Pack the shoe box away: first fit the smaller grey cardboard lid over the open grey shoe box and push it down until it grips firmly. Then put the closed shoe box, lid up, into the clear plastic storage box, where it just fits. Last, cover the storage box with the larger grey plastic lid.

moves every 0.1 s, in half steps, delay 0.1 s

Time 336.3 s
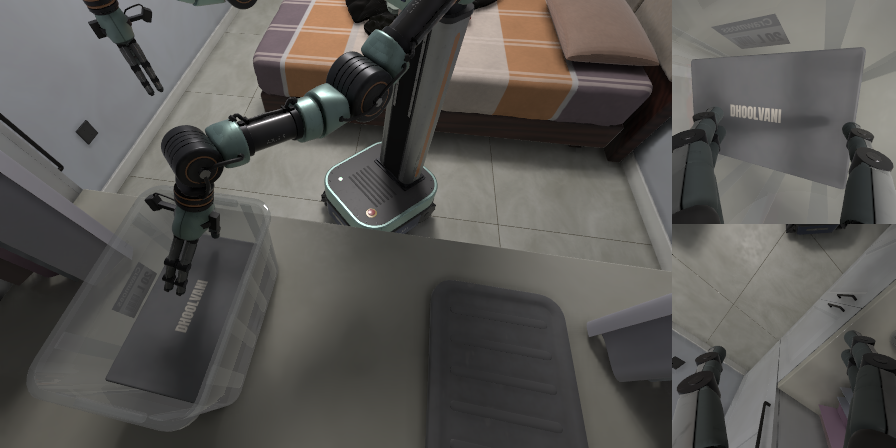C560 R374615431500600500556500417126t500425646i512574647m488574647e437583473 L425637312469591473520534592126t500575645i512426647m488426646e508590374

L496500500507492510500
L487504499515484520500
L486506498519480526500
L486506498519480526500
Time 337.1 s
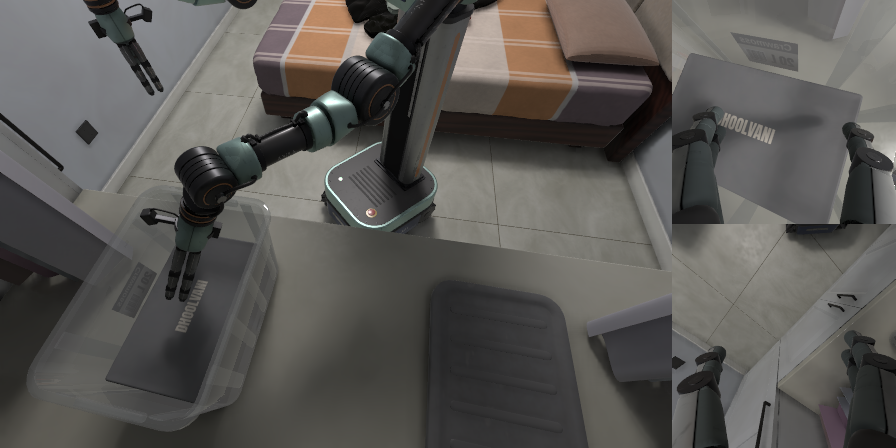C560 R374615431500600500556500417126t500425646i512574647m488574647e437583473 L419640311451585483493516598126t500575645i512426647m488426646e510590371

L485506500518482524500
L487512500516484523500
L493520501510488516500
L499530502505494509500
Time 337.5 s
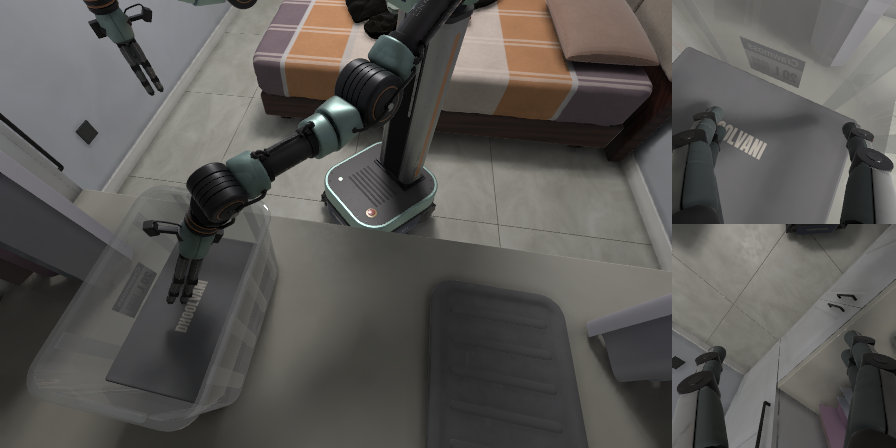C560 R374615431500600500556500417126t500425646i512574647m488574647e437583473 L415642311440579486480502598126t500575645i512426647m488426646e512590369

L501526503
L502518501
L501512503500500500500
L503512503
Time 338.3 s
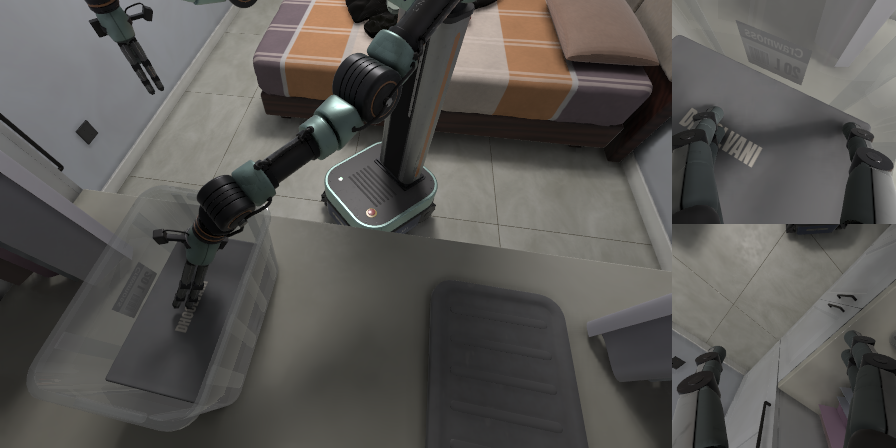C560 R375614432500600500556500417126t500425646i512574647m488574647e437583473 L414648311438577484478502597126t500575645i512426647m488424646e511588369

hold
Lm500503502
L509516504m500504501
L509520504m500504501
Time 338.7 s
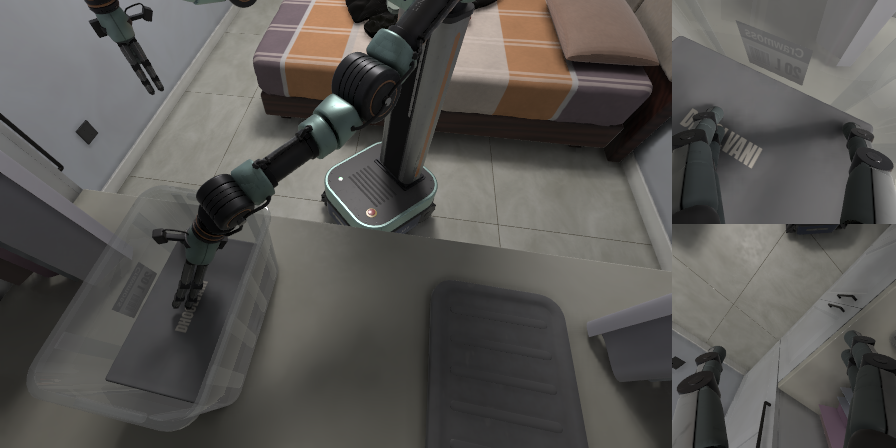C560 R375615432500600500556500417126t500425646i512574647m488574647e437583473 L414649311439577483477503597126t500575645i512426647m488424646e510588369

L509522504
L509522504m500505502
hold
hold
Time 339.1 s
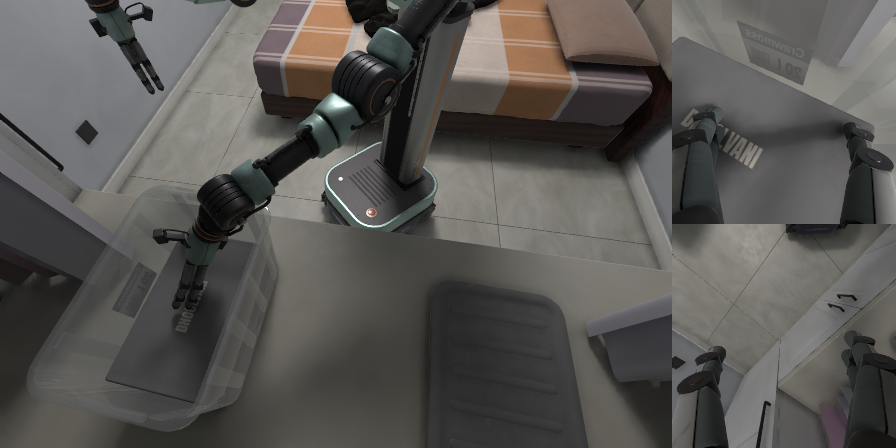C560 R375614432500600500556500417126t500425646i512574647m488574647e437583473 L414649310439577482477504597126t500575645i512426647m488425646e510587369

R499498497 Lt500499501m500505502
R499490497e500488500 L509512504e497476492
R501474498e500472500 L509496504m500506502e497460492
R502458496e500460500 L508476506e499452493
R504454500e500456500 L508460506m500505502e501452494
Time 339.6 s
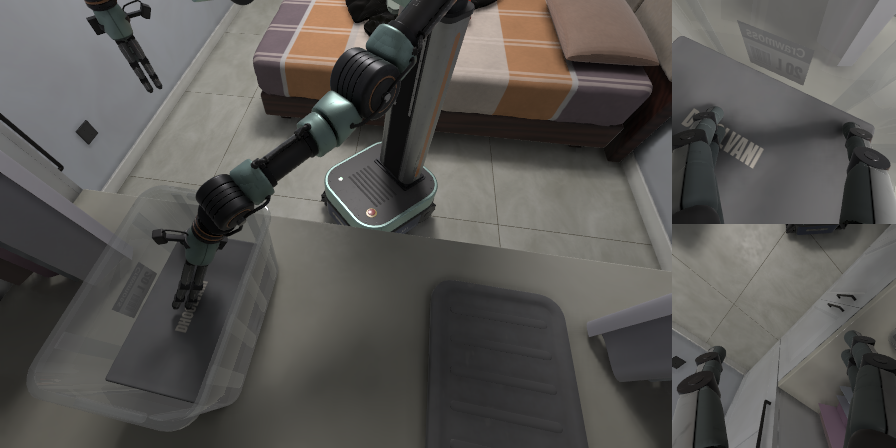C560 R374612431500600500556500417126t500425646i512574647m488574647e437581473 L414648310439578483477503597126t500575646i512426647m488426646e510585369

R505458504e500458500 L508456506m500500501e498450495
R504474506e500470500 L507468508m500497499e495462496
R503492503 Lm500497499e495480498
L503498503
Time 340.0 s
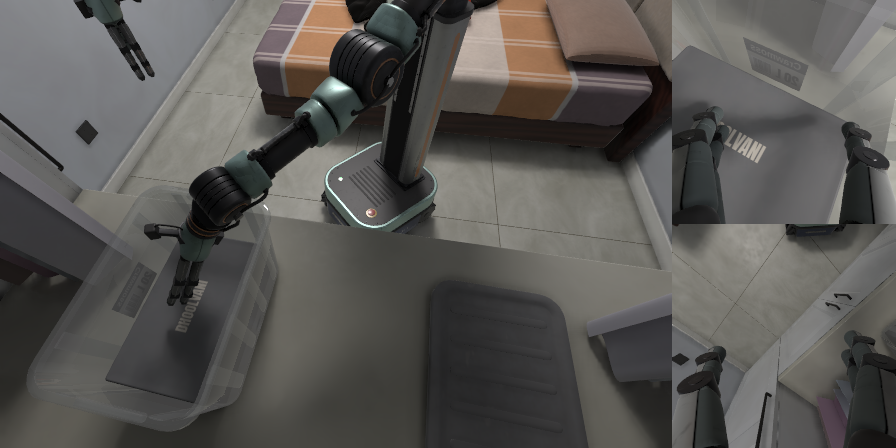C560 R375604431500600500556500417126t500425646i512574647m488574647e437573473 L414642311439578486478500598126t500575646i512426647m488428648e510577368

hold
hold
L505490504i500501500
L505464504t500491500i500509500m500508500
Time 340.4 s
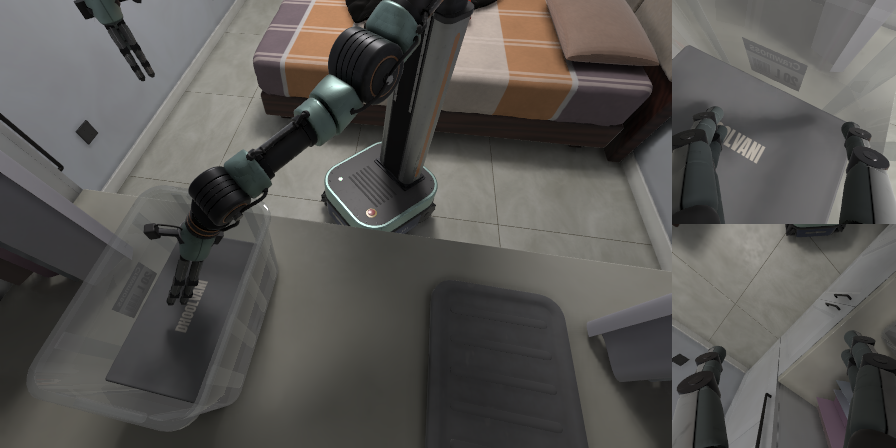C560 R374605431500600500556500417126t500425646i512574647m488574647e437573473 L414642311439578486478500598126t500575646i512426647m488427647e510576368

L505436504t500489500i500512500m500511500
L505410502t500490499i500511499m500510499
L505398502t500492499i500510499m500509499
L503390503t500493499i500511499m500510499
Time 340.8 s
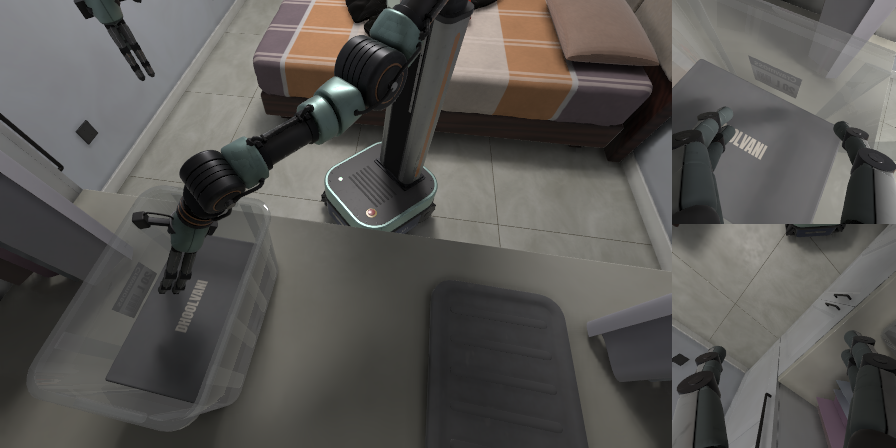C560 R374605431500600500556500417126t500425646i512574647m488574647e437573473 L415631311439578486478500598109t500564646i512438647m488437647e513581369

L507396499500502500500t500494500i500512500m500511500
L542426480501510503500t500494500i500513500m500512500
L580456460502518505500t500493500i500513500m500512500
L607482450499524506500t500492500i500513500m500512500
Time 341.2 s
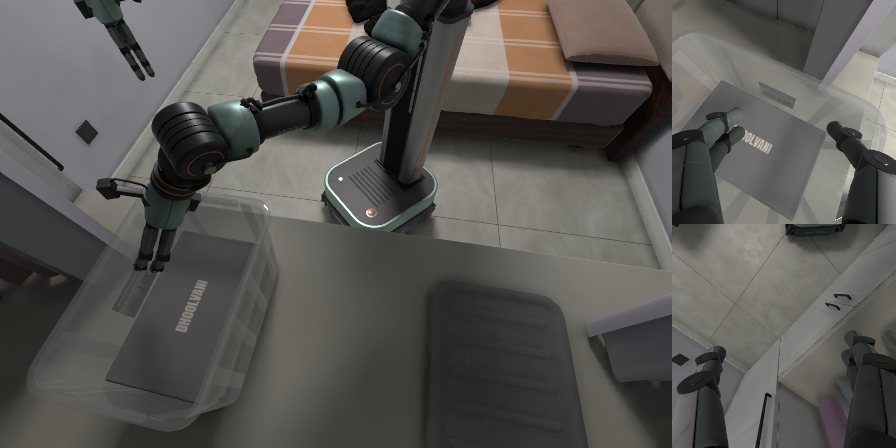C560 R374605431500600500556500417126t500425646i512574647m488574647e437573473 L417612309438577488480500598089t500557646i512451646m488449647e515580367

L610488452497528507500t500492500i500512500m500512500
L611498459495528506500t500491500i500512500m500512500
L610502467493528506500t500491500i500505500m500511500
L612512472491526505500t500491500i500505500m500505500
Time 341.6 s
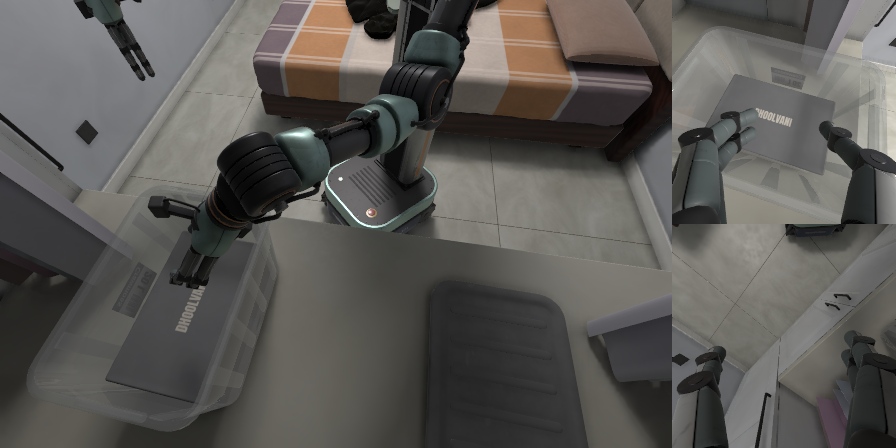C560 R375605431500600500556500417126t500425646i512574647m488574647e437573473 L439609299433574498498501600065t500547646i512466646m488464647e532584357

L613518475491526505500t500489500m500504500
L611526478491524505500t500488500
L608532481492522503500t500492499i500507499m500508499
L609540484492520503500t500498500i500501500m500501500
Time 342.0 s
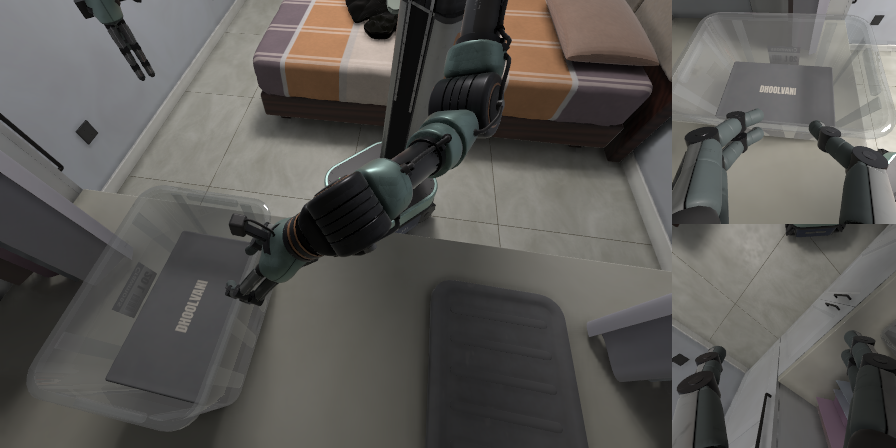C560 R375605431500600500556500417126t500425646i512574647m488574647e437573473 L462613293431572506516508598047t500535646i512470646m488470647e552585351

L607544487492518503500t500493498i500505499m500505499
L606548489492516503500t500499500i500498500m500498500
L603548490492514503500
L602550494492512503500i500497501
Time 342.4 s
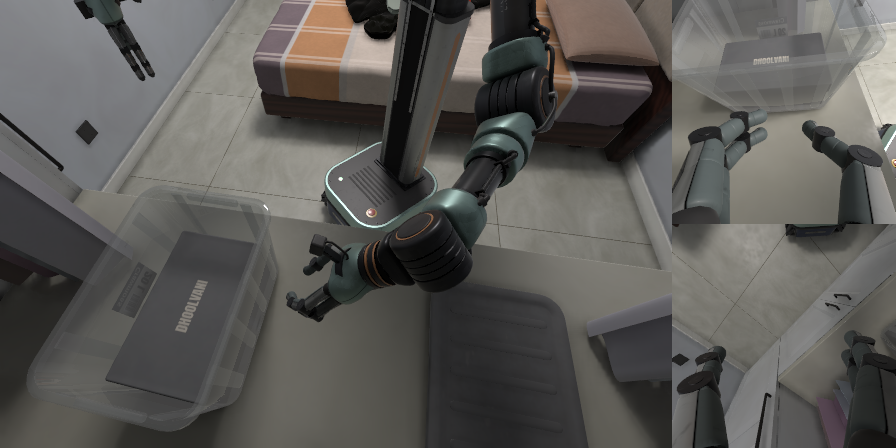C560 R375605431500600500556500417126t500425646i512574647m488574647e437573473 L484622290430571510529514595037t500528645i512474646m488474646e570583350

L601552496492510503500
L604554499491508500500
L603552501491506500500
L604552504490506502500
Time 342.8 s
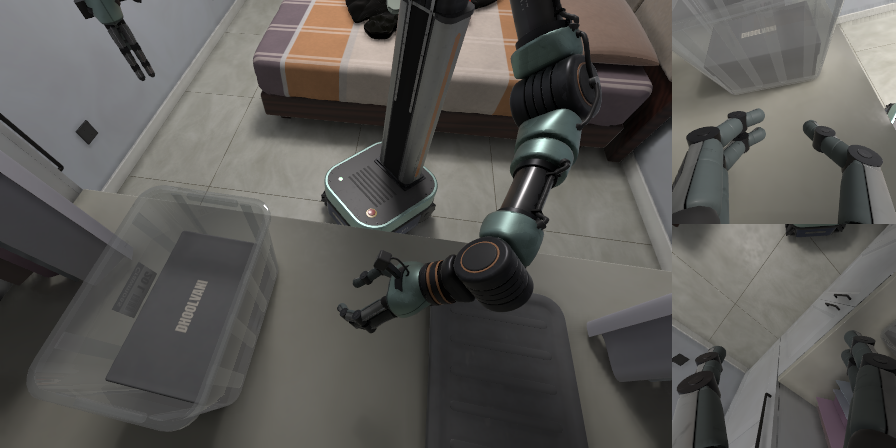C560 R375605431500600500556500417126t500425646i512574647m488574647e437573473 L505634288430570512535520591041t500530645i512471647m488472646e584580351

L600552506490506502500
L600552508489504499500
L601552511489504499500
L604550513487504500500
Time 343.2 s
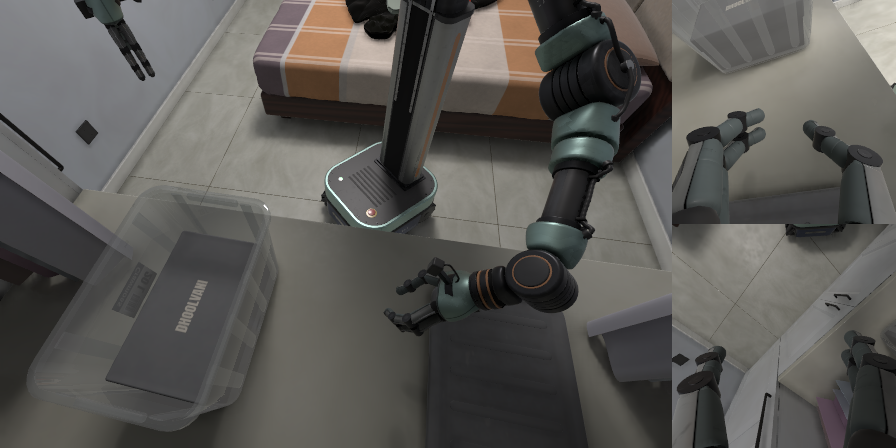C560 R375605431500600500556500417126t500425646i512574647m488574647e437573473 L526645288430570509538527588041t500530645i512471647m488472646e595577353

L603546516487502500500
L606546518485502500500
L605544520483502499500
L603542521481502498500
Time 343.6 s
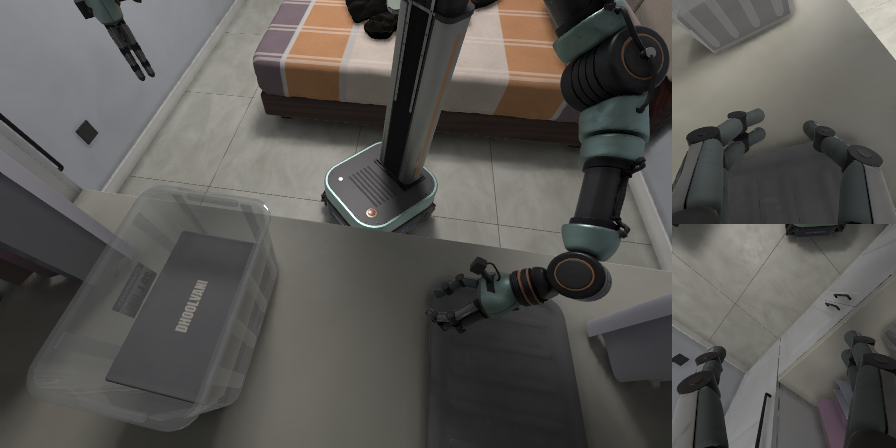C560 R375605431500600500556500417126t500425646i512574647m488574647e437573473 L548656291430571503540535585041t500530645i512471647m488472646e603575357

L596536522481502498500
L562522518487500499500
hold
L501498503498500499500
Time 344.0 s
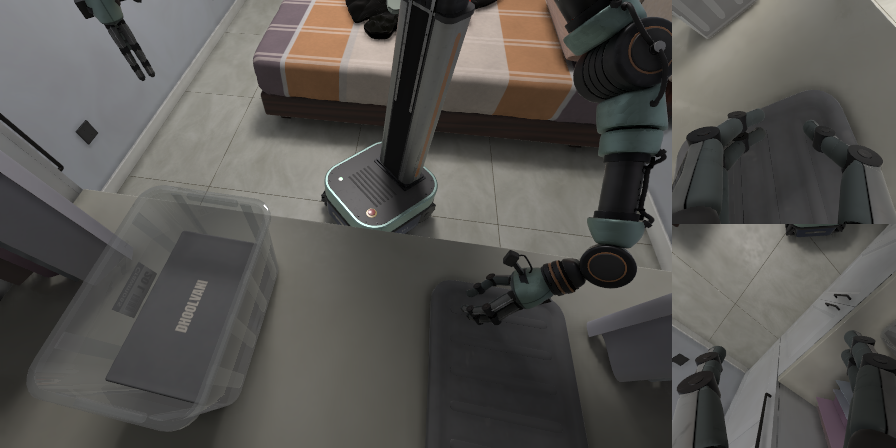C560 R375605431500600500556500417126t500425646i512574647m488574647e437573473 L566664294430572496541544580041t500530645i512471647m488472646e609574361

hold
hold
hold
hold
L498496504
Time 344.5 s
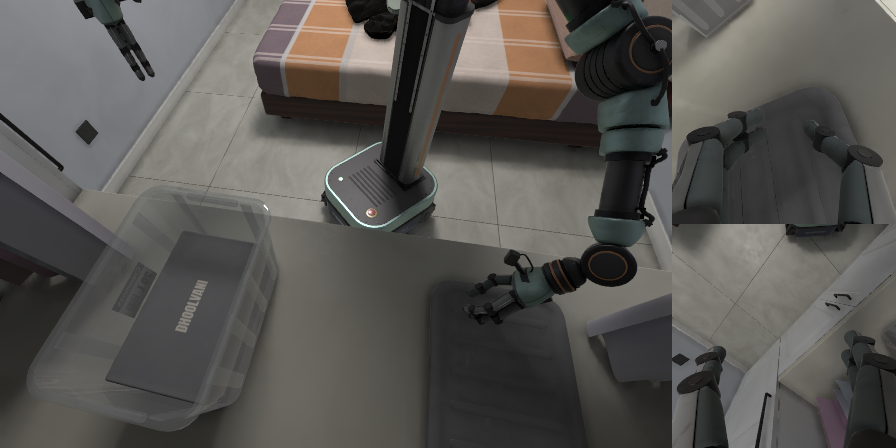C560 R375605431500600500556500417126t500425646i512574647m488574647e437573473 L567664294431572495541545580041t500530645i512471647m488472646e609574361

hold
hold
L501496503
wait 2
L501520503
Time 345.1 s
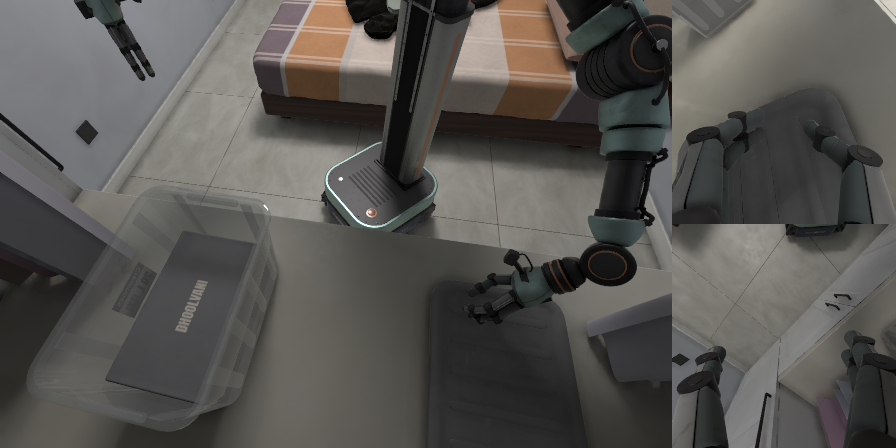C560 R375605431500600500556500417126t500425646i512574647m488574647e437573473 L566664294431572495541545580041t500530645i512471647m488472646e609574361

L502542505
L499544506
L500528504
L501512503
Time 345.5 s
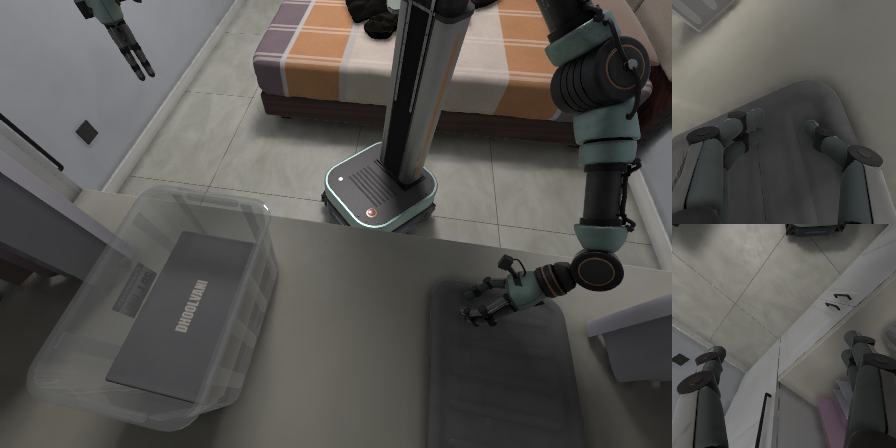C560 R375605431500600500556500417126t500425646i512574647m488574647e437573473 L566671294430572495541545580041t500530645i512471647m488472646e603581361

hold
hold
Lt500502501
L501500503
R501498503 L503498512
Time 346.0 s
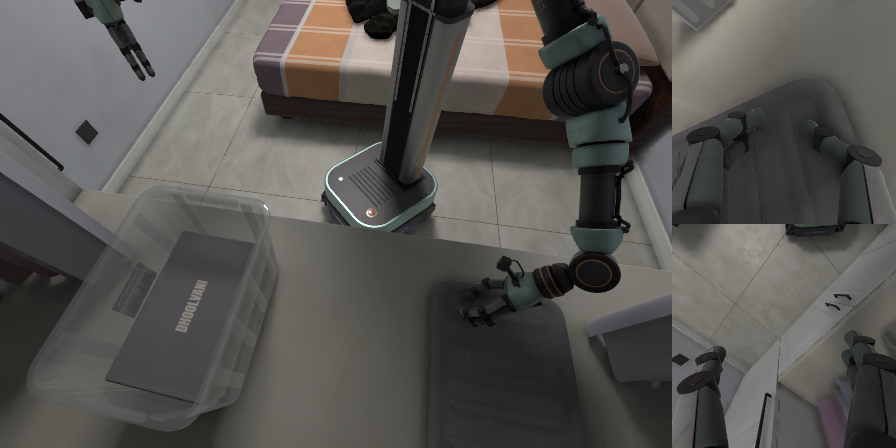C560 R375605431500600500556500417126t500425646i512574647m488574647e437573473 L566672294430572495541545580040t500529645i512471647m488472646e601583361

L503496523t500503501
L499496535t500504501
L494496541t500504501
L489498548t500504501
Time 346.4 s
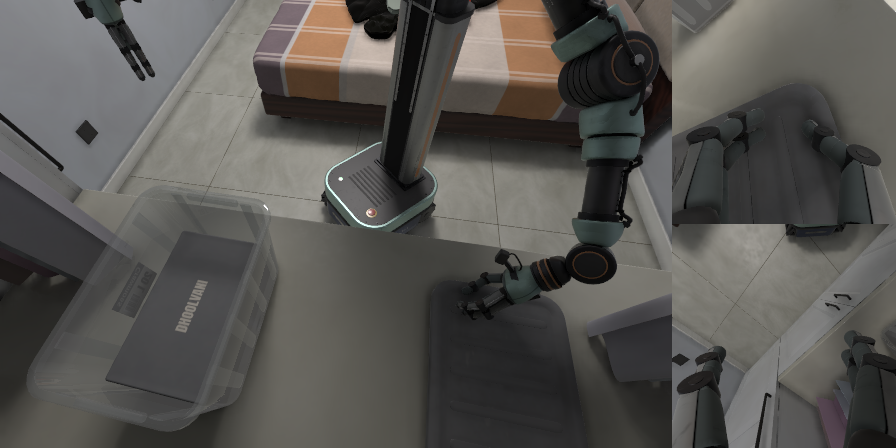C560 R375605431500600500556500417126t500425646i512574647m488574647e437573473 L566672299431572495541545580040t500528645i512471647m488472646e607580363

L483498556
L478498562t500505501
L474498565
L470498565t500506501
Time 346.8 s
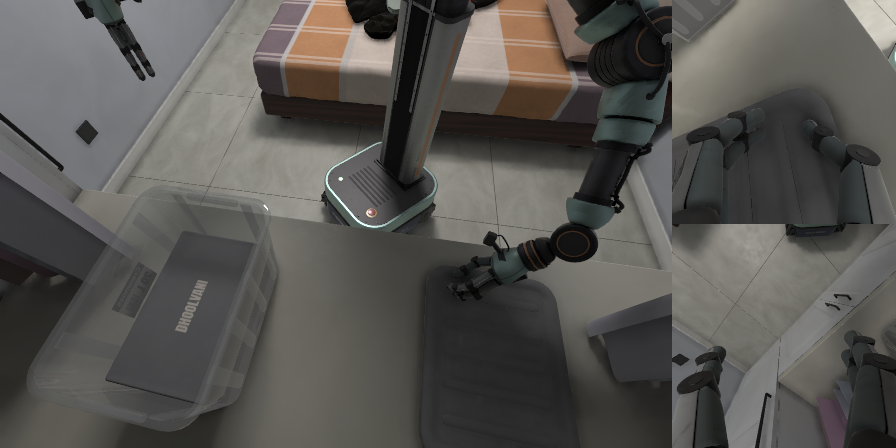C560 R375605431500600500556500417126t500425646i512574647m488574647e437573473 L563672309431572495541545580040t500528645i512471647m488472646e616573366

L466498564
L462498559
L457498555t500507501
L454498552
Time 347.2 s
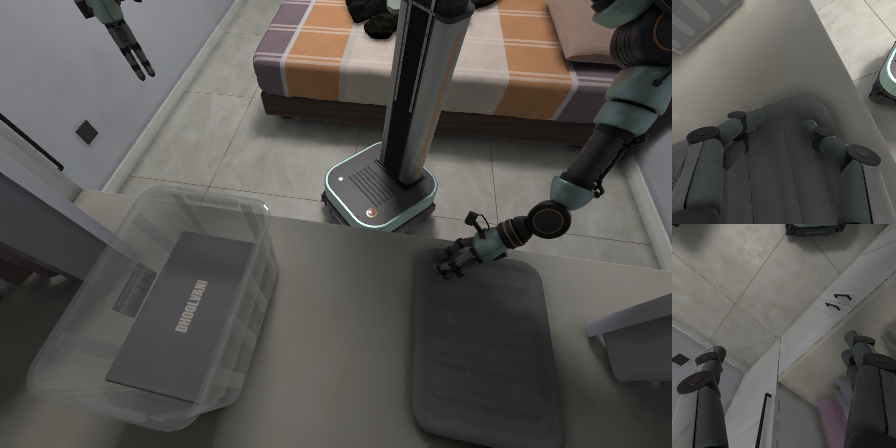C560 R375605431500600500556500417126t500425646i512574647m488574647e437573473 L556671321431572495541545580040t500528645i512471647m488472646e620566367

L449498549
L448498547
L445498543t500508501
L442500540
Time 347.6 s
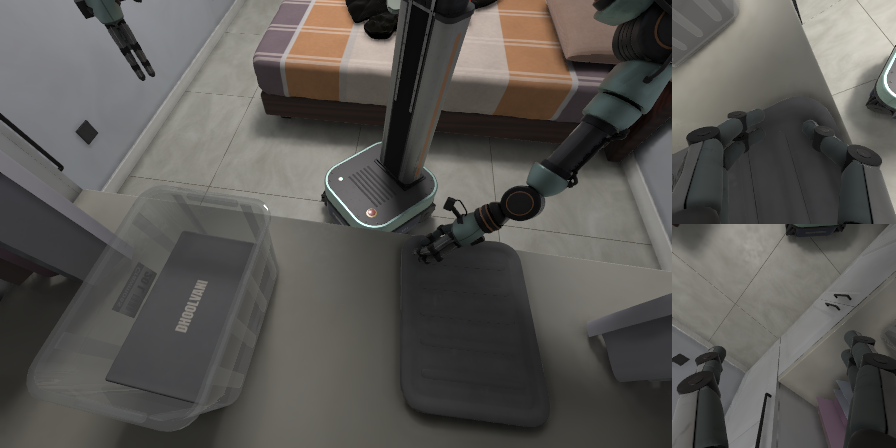C560 R375605431500600500556500417126t500425646i512574647m488574647e437573473 L546671331431572495541545580040t500529645i512471647m488472646e621566368

L441500537
L439500536
L438498533t500508502
L437498528t500508502
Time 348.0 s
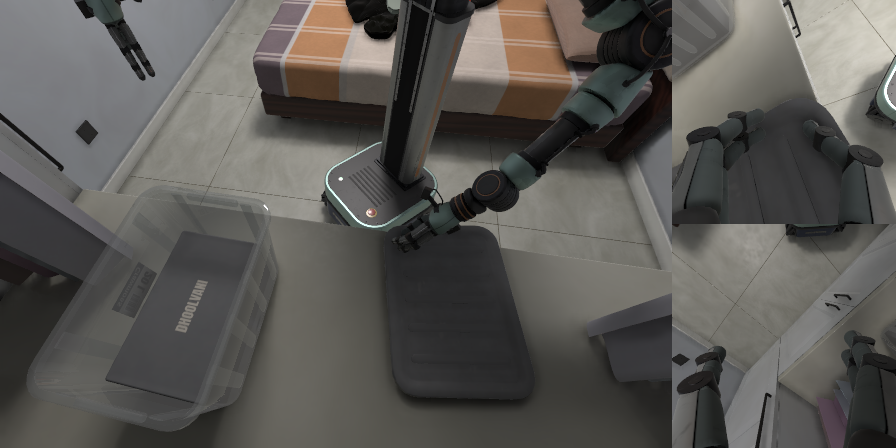C560 R375605431500600500556500417126t500425646i512574647m488574647e437573473 L534671338431572495541545580041t500530645i512471647m488472646e621572372

L436500525
L436502524
L436502524
L435502521t500505501
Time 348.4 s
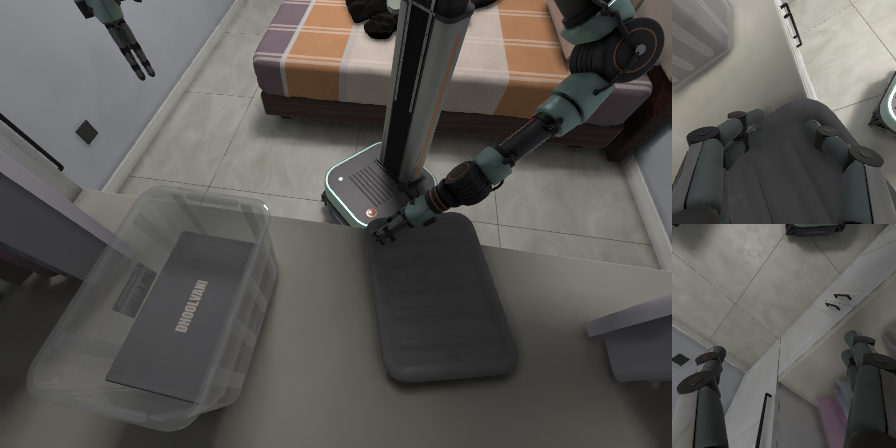C560 R375605431500600500556500417126t500425646i512574647m488574647e437573473 L521671344430572495541545580043t500532646i512471647m488472646e619582379

L435502517t500504501
L432502515
L432502513t500503501
L432502513
